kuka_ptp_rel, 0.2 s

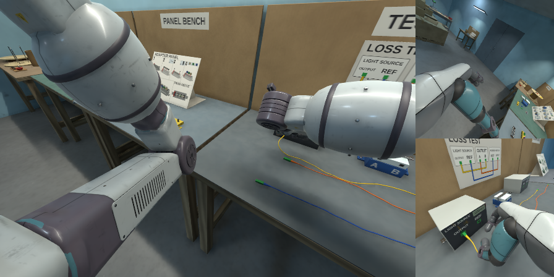R joints 134 18 -105 97 -132 96 -18, 873 29 88, 57 20 -80, 36 -93 2, 9, tips 25 38 133, 26 80 135, 9 54 93. L joints 101 11 17 142 -79 -106 45, 396 574 446, 58 70 -42, 77 -63 0, 119, tips 21 14 152, 30 -130 154, 6 -130 154. Torso joints 279. Base. Camera 255 43 445, 71 40 -58, 49 -87 0

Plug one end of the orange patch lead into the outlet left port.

R: PTP_REL {A1 0.47, A2 3.91, A3 -0.93, A4 4.20, A5 -2.06, A6 -5.56, A7 -4.85}
L: PTP_REL {A1 -0.06, A2 0.00, A3 0.06, A4 -0.04, A5 0.05, A6 0.02, A7 0.07}
